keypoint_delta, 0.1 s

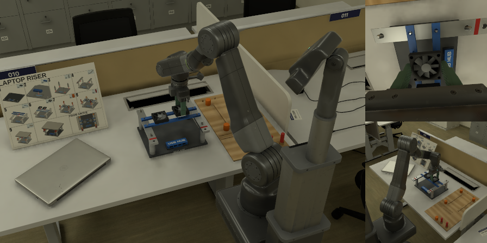R -28 1069 1491, 0 100 0, 32 0 -95, 59. Base. Camera 1213, -1 61 79, 100 2 0

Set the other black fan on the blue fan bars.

R501502500503501492497501507 B500500500
